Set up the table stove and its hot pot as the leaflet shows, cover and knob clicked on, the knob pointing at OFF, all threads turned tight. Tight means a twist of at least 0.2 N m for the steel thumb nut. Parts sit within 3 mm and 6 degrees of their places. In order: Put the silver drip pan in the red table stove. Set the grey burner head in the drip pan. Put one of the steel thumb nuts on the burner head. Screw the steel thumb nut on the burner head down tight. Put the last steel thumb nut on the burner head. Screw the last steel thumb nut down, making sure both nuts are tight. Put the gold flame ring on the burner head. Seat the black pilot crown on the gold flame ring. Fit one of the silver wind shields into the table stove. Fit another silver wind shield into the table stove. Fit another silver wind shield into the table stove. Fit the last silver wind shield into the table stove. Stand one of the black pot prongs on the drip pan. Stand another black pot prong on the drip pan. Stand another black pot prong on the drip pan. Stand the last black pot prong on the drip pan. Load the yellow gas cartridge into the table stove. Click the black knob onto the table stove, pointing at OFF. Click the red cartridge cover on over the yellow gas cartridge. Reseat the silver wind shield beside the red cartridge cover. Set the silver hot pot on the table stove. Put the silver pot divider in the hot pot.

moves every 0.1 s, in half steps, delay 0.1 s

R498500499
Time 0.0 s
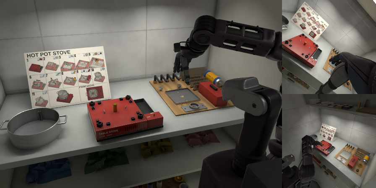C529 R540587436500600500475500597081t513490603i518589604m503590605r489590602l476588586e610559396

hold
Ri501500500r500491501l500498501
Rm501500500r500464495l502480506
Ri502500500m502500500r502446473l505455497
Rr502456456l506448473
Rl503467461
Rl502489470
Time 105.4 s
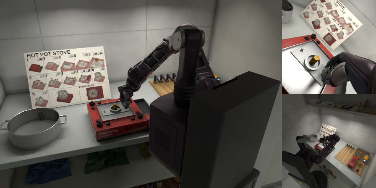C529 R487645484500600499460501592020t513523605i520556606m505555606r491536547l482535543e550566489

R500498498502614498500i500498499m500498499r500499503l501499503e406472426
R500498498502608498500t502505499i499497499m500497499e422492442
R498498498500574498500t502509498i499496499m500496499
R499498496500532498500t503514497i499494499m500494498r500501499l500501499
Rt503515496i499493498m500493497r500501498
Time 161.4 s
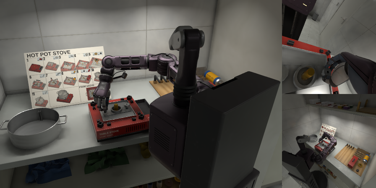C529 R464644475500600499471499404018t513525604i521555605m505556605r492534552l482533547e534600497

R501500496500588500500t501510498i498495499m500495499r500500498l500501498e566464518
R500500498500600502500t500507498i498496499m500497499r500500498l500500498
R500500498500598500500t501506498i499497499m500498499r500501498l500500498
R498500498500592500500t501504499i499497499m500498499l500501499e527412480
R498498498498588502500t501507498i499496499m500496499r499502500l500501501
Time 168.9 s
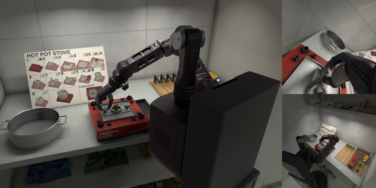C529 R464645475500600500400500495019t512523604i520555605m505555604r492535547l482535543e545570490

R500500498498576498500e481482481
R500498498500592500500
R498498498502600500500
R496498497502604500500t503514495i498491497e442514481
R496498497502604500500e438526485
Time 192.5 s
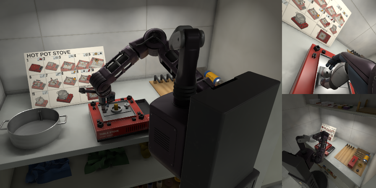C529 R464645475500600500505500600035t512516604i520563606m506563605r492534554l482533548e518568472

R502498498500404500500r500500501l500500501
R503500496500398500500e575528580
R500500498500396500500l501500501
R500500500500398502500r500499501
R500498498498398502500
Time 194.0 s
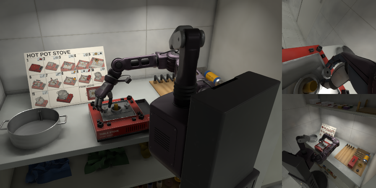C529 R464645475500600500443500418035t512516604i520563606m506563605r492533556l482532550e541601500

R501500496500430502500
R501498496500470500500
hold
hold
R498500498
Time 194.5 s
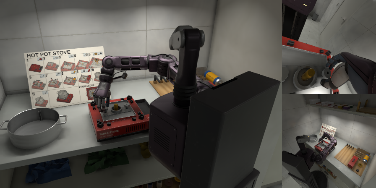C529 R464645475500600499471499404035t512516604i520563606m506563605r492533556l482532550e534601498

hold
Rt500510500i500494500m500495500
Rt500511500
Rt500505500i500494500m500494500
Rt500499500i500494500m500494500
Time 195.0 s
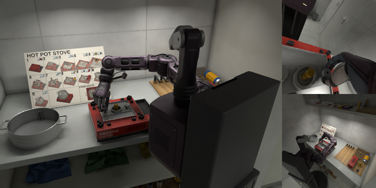C529 R464645475500600499471499404022t512523605i520557606m506558606r492533556l482532550e534601497

Rt500503499i499497499m499498499
Rt502521493i498491497m499491496r500501498l500501498
Rt505536483i497485494m499485492r500500497l501500498
Rt506541477i497480492m499481490l501500498
Rr500500498l501500498
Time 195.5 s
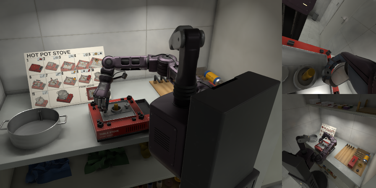C529 R464645475500600499471499404018t513525604i519555605m505556605r492534553l482533548e534601497

Rt505538478m499480490r500500498
Ri499479492r500500498l500500498
Rt503537479m502481491r500500498l500500498
R499498496t501535481i498480492m505486493r500500498
Rt500532484i495483493m504487494r500500498l500501498
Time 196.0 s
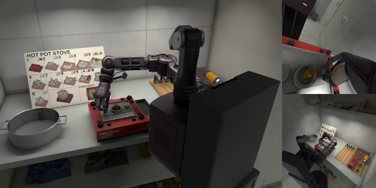C529 R464645476500600499470499404015t514526604i523554605m504554604r492533551l482533545e534601497

R501498494502514500500t500528488i495486495m501488495r500500498e512488504
R501498494502552500500t501523491i496488496m501490496r500501498l500501498
R499500496500586500500t501521492i497490496m502491496e562464517
R498500498500600500500t501514496i497494498m502494498r500501499l500501499
R498498498500600500500t502516495i497493498m501493498
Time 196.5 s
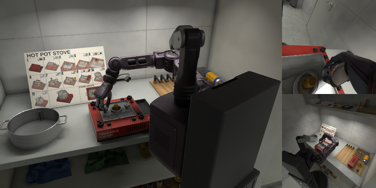C529 R464645475500600500427501431017t510525604i521554605m505556605r492534548l482534543e544594500

R498498498500592500500t503522492i497489497m500489496r500501499e529412480
R498498498498588502500t505531486i496485495m500485494
R498498500498578502500t506532484i496484493m500484493e484386441
R498498500498572500500t505528487i496485494m500486494r499501499e471402435
R498500500500568498500t505526489i497486495m500487495e476450460
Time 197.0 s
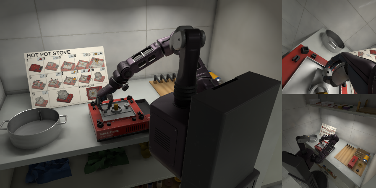C529 R464645475500600500400500498017t510526604i521554605m504556605r492535547l482535543e545569489

R498500500500580498500t506528487i497485494m501486494e478488485
R498498502500594500500t507526489i497486495
R497498504500602502500t508524490i496487495m501487494
R498498502502604500500t508526489i496486495m500486494e442516483
R499500504502604500500t509526489
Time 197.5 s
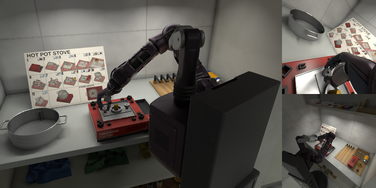C529 R464645474500600500429500570016t506526603i522553605m506557605r491536547l482535543e535568484

R501500504500604500500t512525489i496487495e430502455
R500498498500604498500t513525490m498489496e426480428
R500498498500602498500t516524491i497488496
R497496495500570500500t517522491m499494498
R493498495500530500500t510517494i498491497
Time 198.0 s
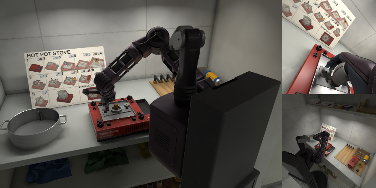C529 R465645475500600500501500600011t504529603i520554605m505550603r491536547l482535543e521567474

Rt510514496i498492498m500497499
Rt510511497i498493498m500499500
Rt510510497
Rt510506498i499496498m500501500r500500501l500500501
Rt509496501i499503500m500507501r500499505l500500503
Rt508487502i500508500m500512502l500499504
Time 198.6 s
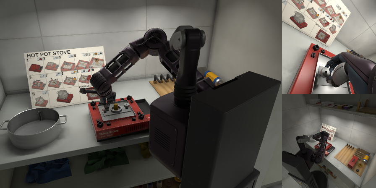C529 R465645475500600501508499600013t503528602i520555605m505552603r491535548l481535544e518568472

Rt509486503i500509501m500512502r500499506l501498505
Rt509488501i500507500l501498504
R500500498t503494500r500499503
Rt501499500i500501500
Rt499501500r500500501l500500501
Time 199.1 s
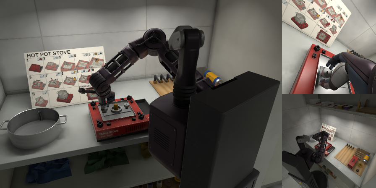C529 R464645475500600500508500600038t514513604i520564605m505564605r491534555l482533549e518568472

hold
hold
R500500498
hold
hold
hold
Ri500499500
Rm500499500
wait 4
R500500498500498500500
R500500498500472500500e514486500
R498500498500440500500
R500498498500418500500
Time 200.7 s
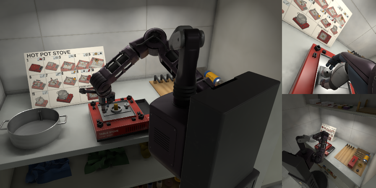C529 R464645475500600500501500600037t513514604i520564606m505563605r491534555l482533550e519567472

R500498498500416500500e559506555
R500500498500440500500
hold
R498500498
R498498498500500502500
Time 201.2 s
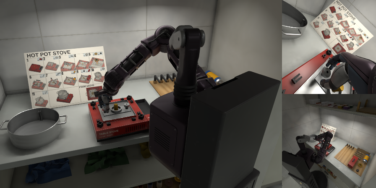C529 R464645475500600500448500585037t513514604i520564606m505563605r491534555l482533550e529567481

hold
hold
Rt500503500i500496500m500496500
Rt500508500i500492500m500493500
Rt501515497i499492498m500493498r500500499l500500499
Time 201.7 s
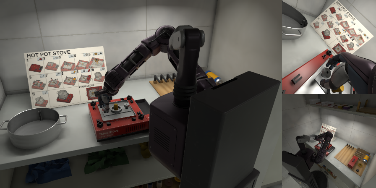C529 R464645475500600500447500585035t513515604i520563606m505563605r491534555l482533550e530567481

Rt500504500i500494500m500495500r501500500l501500500
Ri500495500m500496500
Rt500508498i499496499m500496499
Rt502526490i498489496m500489495r500500498l500500498
Rt505538480i497483492m499483491
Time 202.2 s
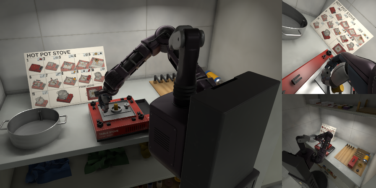C529 R464645475500600500447500585019t513523604i520555605m505555605r492534555l483533550e530567481

Rt505537480i497482493m499483491r499500497
Rt505538479i497480492m500480490l501500498
Rt505537480r500500498
Rm503481491r500500498l501500498
Ri499478491m505485492r500500498l500500498
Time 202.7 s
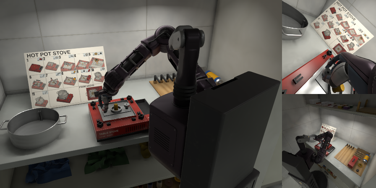C529 R464645475500600500447500585015t513526603i518555605m500552604r492534551l483533546e530567481

Rt504536481i499479492m504485493r500500498l500500498
R498498500500502500500t502534483i496481493m502485493r500500498
R496498499500528498500t501530485i492486494m502487494r500501498l500501498
R498500500500562498500t500525489i494487495m503490495
R498500500500584500500t501522492i496488496m502491496e441492445
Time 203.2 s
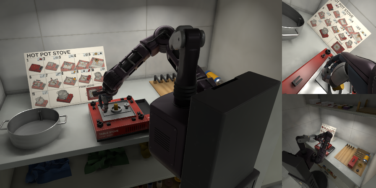C529 R464645475500600499466501594016t511525603i522554605m504554605r492535548l482534544e526568478

R500500500500586500500t503521492i496489496r500501499l500501499e444504453
R502498500502562500500t507521492
Rt511520493i497491497e484514498
Rt514523492i497491497m500486494r499501499l500501500
Rt516525490i497489496m500485494
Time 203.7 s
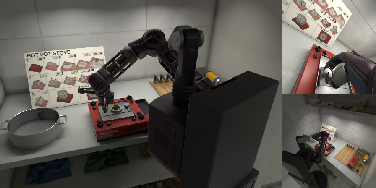C529 R464645475500600500507500600016t506525603i521553605m505554605r492536547l482535543e518569472

Rm500488495
Ri497487495m500489495
Rt508516495i498492497m500493497
Rt501503500i499499500m500499500
Rt500498500i500502500m499502500
Rt500496500i500504500m499503500
Rt502492500i500508500m500508500r500499501l500499501
Rt505490500i500509500m500509500l500500502
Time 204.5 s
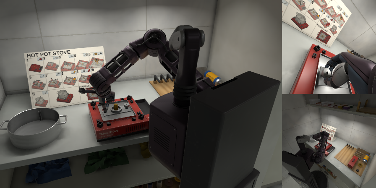C529 R464645475500600500507500600023t506522604i521557605m505557605r491536547l482535543e518569473

Rt505493500i499506500m501506500r500498505l500499503
R500500498t504497501r500499503l501498504
Rt502500501r501498503l501498504
Rr500500504l500500502
Rr500500504l500500502
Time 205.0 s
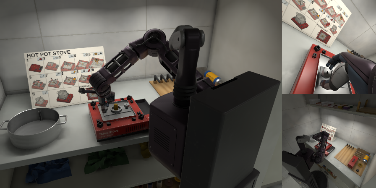C529 R464645475500600500507500600038t512514604i520564605m505564605r492533552l482533548e518569473

hold
hold
Rl501500501
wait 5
R500486498i500501500m500501500
R504472501e513478492
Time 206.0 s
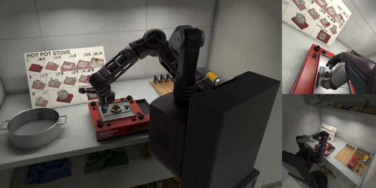C529 R464645475500600500507500600037t512514605i520564605m506564605r492534555l482533550e518569473

R527462508500494500500e536454489
R554462516500484500500e562438493
R585466529500476500500e595442514
R600474535500474498500e612460533
R590492531498476498500e600480537
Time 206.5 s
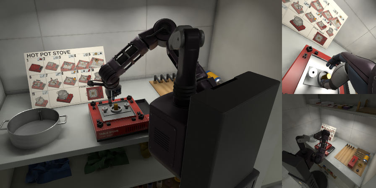C529 R476636480499600500495500600038t512514605i520565605m506565605r492534555l482533550e537556474

R566510522498482500500
R533524511500490500500
R510524501
R498516498
R498506498
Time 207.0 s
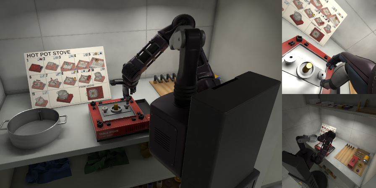C529 R488639484499600500484500599038t512514605i520565605m506565605r492534555l482533550e545557479

hold
hold
hold
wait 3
R498510498500500498500
R499522496
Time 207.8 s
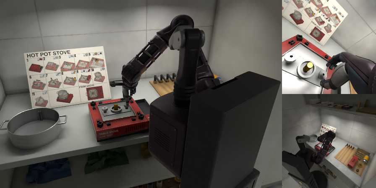C529 R488640484500600500484500599038t512514605i520565605m506565605r492534555l482533550e545557479

R497524495
R498520498
R500512498
hold
hold
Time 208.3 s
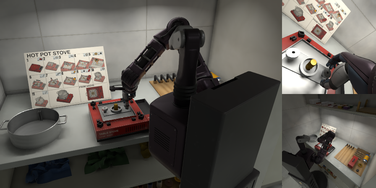C529 R488645484500600500484500599038t512514605i520565605m506565605r492534555l482533550e542559480

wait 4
Rt500512500i500489500m500489500
hold
Rt500508500i500492500m500492500
Rt501511497i499496499m500496498r500500499
Rt503526490i498489496m499489495r500500498l500500498
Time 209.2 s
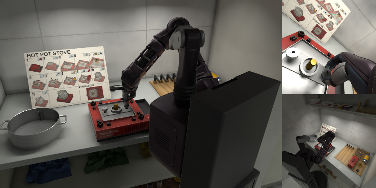C529 R488645484500600500484500599021t512523605i520556605m506556605r492534555l482533550e542559480

Rt506538479i497481492m499483491
Rt506538478i498480492m499482491r500500497
R498498500t506539478i498479492m499481491l501500498
Rr500500498
Rt506538478r500500498l501500498
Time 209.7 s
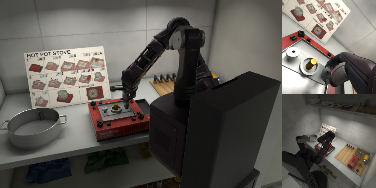C529 R488645484500600500484501599017t512525604i521555605m504554604r492534552l483533547e542559480

Rt506536481i496481493m500484493r500500498l500500498
Rt505532484i497483494m501486494r500500498
R498498500502520500500t505529487i497484495m501488495r500500498l500500498
R498498500502558500500t504527488i498485495m500489495r500501498l500501498e455498475
R496498499500566500500t504525490i498487496m499489496
R498500498500540498500t506523491i499489496m499490496
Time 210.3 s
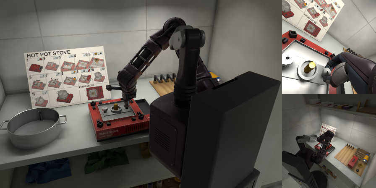C529 R488645484500600500508500600017t508525604i520554605m505555605r492534548l482534544e538559478

Rt511521493i499491497r500501499l500501499
R502498498t512520493
Rt512520493
Rt512522492i497491497r499501499
Rt512525490i497489496m500488495
Rt513527489i497488496m500487494
hold
Rt513528488
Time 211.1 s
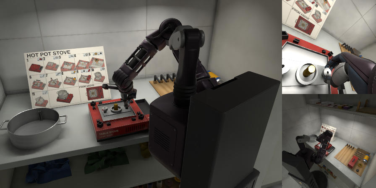C529 R488645484501600500518500598017t508525604i520554605m506555605r491536547l482535542e534560477

Rt514528488i497487495
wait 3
Rt515528488
hold
hold
R500498498500540500500e472494474
R498498498500574500500t516528487e453496463
R496498497502560500500
R498498498502526500500
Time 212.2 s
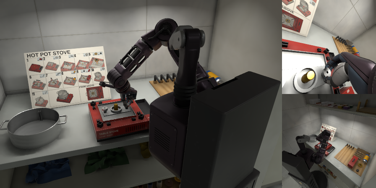C529 R488645484501600500546500589018t507525604i520555605m506556605r491536547l482535542e530559473

Rt515529487i498486495m498484494
Rt507533484i498484494m498482492
Rt507535482i497483493m498481491
Rt506534482
Rt506533483m501484492
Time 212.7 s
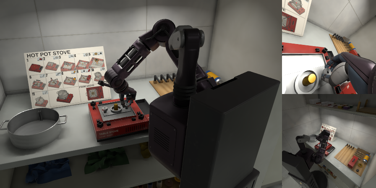C529 R488645484500600500550499586016t516526604i519554605m501554604r491536547l482535542e528559472

Rt506532484m503486494
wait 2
Rt504530485i498484494
Rt504529487i498485495m502486494
Rt503529487m502487494
Rt503528488
Rt502526489i498486495m501487494
hold
Rt501519493i498490497m501491496
Rt500507498i499497499m500497499
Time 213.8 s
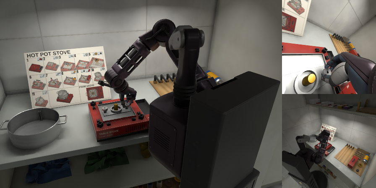C529 R488645484501600500551499586018t516525604i521555605m504556605r491536547l482535542e528559472

Rt500499500i499501500m500501500
Rt500497500i499503500m500503500
Rt500496500i499505500m500505500
Rt498490500i499510500m500510500r500500503l500499503
Ri500509500m501507500r500499503
Rt498494500i500504500m501503500r500498506l501498505
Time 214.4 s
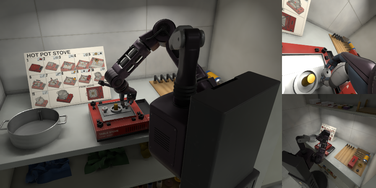C529 R488645484501600500551499586037t515515605i520565605m504565605r491535549l482534545e528559472

Rt498499500i500499500r500499503l500499502
Ri500498500
Rr500500502l500500501
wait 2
Rr500500502l501500501
Rl501500501
Rl501500501
Rl500500502
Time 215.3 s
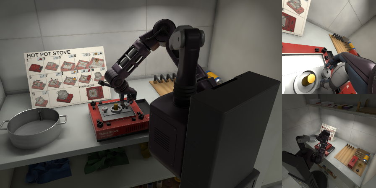C529 R488645484501600500551499586037t513514605i520564605m505564605r491534555l482533550e528559472

hold
Rl500500501
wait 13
R498484498t500488500i500512500m500512500e504488486
R502470502500498500500t500483500i500517500m500517500e514478484
R515460518501488504500i500515500
R534462543503476508500m500508500
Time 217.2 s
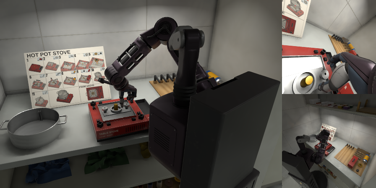C529 R489640485500600500548500588067t513500605i520579606m505579605r491534555l482533550e532556470

R558462575504462517500
R573466594503452521500
R578468600501446522500e697536574
R578472600499444520500e715590580
R584474599499450520500e711632563
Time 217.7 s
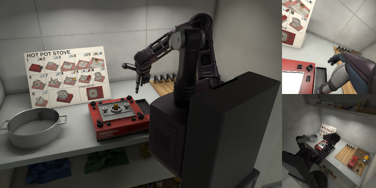C529 R506631508483598497507504600072t513497605i520581605m505582605r491534555l482533550e575561486

R593478595501458518500e687652534
R602482588502468514500e653654506
R611488581502476510500e622634482
R619494572503486507500
R620498562505492505500
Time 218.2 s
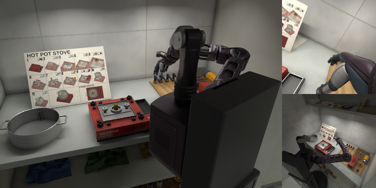C529 R533627531472596492480502598072t513497605i520581605m505582605r491534555l482533550e613596487

R623502557508500503500
R628504553508504501500
R626506549508508499500
R627506547508510497500
R627510543509514495500
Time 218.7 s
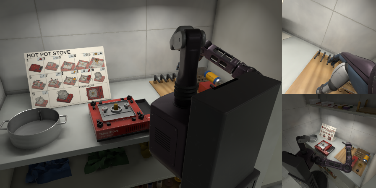C529 R566628545470595499483495598072t513497605i520581605m505582605r491534555l482533550e625615476

R626512539507520493500
R627520531503532490500e521518469
R622526522502542486500e523500467
R612530510498552484500e523488467
R595532502494558483500e515482480
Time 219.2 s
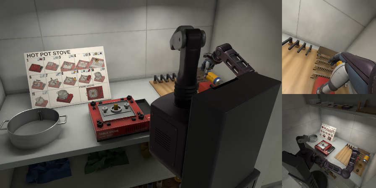C529 R599634552480597509513493599072t513497605i520581605m505582605r491534555l482533550e631619468

R581534496490560482500e510474489
R574534495488558482500e505472497
R566532493488554484500e499472508
R555530494488550488500e496472512
R547530495489542490500
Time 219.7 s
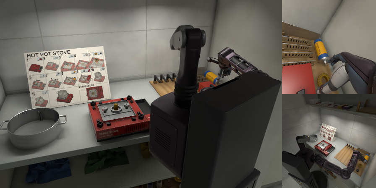C529 R620643551496600505558498581072t513497605i520581605m505582605r491534555l482533550e632612466

R539538496491534493500
R527540498493524495500
R512536498496514497500
R502526498
hold
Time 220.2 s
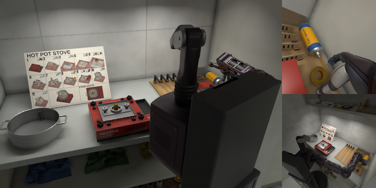C529 R626652550500600500572500569072t513497605i520581605m505582605r491534555l482533550e631611468

hold
hold
hold
R498500500
R496500501
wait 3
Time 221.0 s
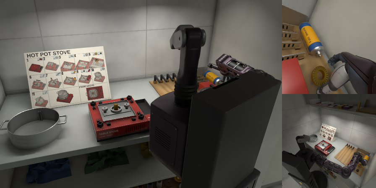C529 R626653550500600500572500569072t513497605i520581605m505582605r491534555l482533550e631611469

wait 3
R496508501500498500500
R495518503
R496530501
R498534502
R498528500
R498518500
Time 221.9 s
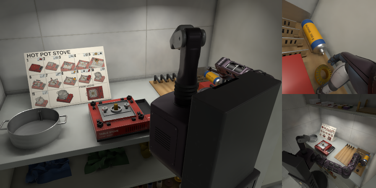C529 R626658551500600500572500570072t513497605i520581605m505582605r491534555l482533550e630611469

R498510498
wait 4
R498498500
hold
hold
Rt500512500i500489500m500488500
hold
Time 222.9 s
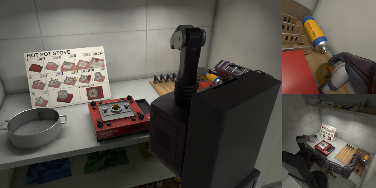C529 R626661551500600500572500570071t513497605i520581606m505581605r491534555l482533550e630611469

Rt500511500i500489500m500489500
Rt500499500i500501500m500500499
Rt500506500i500499500m500498499r500500499l500500499
Rt501514499i499496500m500495499r500500497l501500498
Rt501517499i499493500m500493499
Rt501518498i499490499m500489499l501500498
